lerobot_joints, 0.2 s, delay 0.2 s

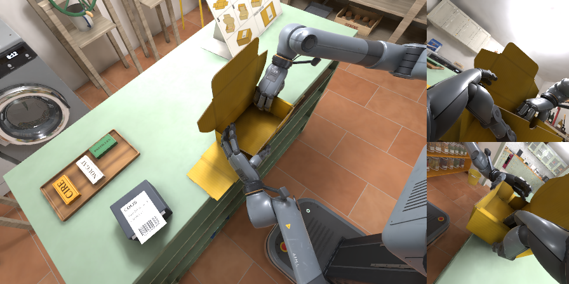R joints 30 46 -28 107 84 -82 -45, 516 -131 30, -1 -1 -100, 0 100 -1, 11, tips 17 39 121, 25 67 124, 6 67 124, -14 67 121. L joints -15 32 -34 121 41 13 42, 476 49 77, 39 -92 -6, -83 -32 -45, 96, tips 17 21 118, 30 -114 119, 6 -115 120, -19 -114 117. Torso joints 647. Base. Camera 310 339 646, 37 -32 -87, -75 -65 -8
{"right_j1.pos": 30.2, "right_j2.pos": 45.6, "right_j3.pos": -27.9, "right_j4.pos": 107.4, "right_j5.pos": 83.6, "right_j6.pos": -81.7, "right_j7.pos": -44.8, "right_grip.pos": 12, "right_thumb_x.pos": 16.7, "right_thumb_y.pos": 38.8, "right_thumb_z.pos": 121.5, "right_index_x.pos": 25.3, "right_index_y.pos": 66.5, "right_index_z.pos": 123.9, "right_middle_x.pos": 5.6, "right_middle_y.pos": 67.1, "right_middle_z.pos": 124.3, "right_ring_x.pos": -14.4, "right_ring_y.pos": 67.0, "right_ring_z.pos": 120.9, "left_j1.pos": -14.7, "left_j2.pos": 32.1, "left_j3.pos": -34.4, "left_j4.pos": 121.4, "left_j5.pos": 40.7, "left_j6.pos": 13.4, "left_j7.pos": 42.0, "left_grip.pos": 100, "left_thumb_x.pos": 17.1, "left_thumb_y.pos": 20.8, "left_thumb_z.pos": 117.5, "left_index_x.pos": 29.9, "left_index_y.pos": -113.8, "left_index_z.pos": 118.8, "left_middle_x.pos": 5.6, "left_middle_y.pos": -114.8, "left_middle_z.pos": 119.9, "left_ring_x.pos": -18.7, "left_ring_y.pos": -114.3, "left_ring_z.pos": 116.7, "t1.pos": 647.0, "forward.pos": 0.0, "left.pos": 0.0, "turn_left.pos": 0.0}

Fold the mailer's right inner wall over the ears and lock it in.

{"right_j1.pos": 31.0, "right_j2.pos": 44.9, "right_j3.pos": -28.5, "right_j4.pos": 106.6, "right_j5.pos": 83.2, "right_j6.pos": -81.5, "right_j7.pos": -44.5, "right_grip.pos": 0, "right_thumb_x.pos": 19.7, "right_thumb_y.pos": 57.0, "right_thumb_z.pos": 113.5, "right_index_x.pos": 24.4, "right_index_y.pos": 55.4, "right_index_z.pos": 120.7, "right_middle_x.pos": 5.6, "right_middle_y.pos": 60.1, "right_middle_z.pos": 122.1, "right_ring_x.pos": -14.5, "right_ring_y.pos": 63.0, "right_ring_z.pos": 119.8, "left_j1.pos": -14.5, "left_j2.pos": 31.9, "left_j3.pos": -33.9, "left_j4.pos": 120.6, "left_j5.pos": 42.3, "left_j6.pos": 11.7, "left_j7.pos": 43.6, "left_grip.pos": 100, "left_thumb_x.pos": 16.1, "left_thumb_y.pos": 20.4, "left_thumb_z.pos": 117.1, "left_index_x.pos": 29.4, "left_index_y.pos": -113.4, "left_index_z.pos": 118.8, "left_middle_x.pos": 5.6, "left_middle_y.pos": -115.0, "left_middle_z.pos": 119.5, "left_ring_x.pos": -17.7, "left_ring_y.pos": -108.2, "left_ring_z.pos": 119.8, "t1.pos": 646.5, "forward.pos": 0.0, "left.pos": 0.0, "turn_left.pos": 0.0}
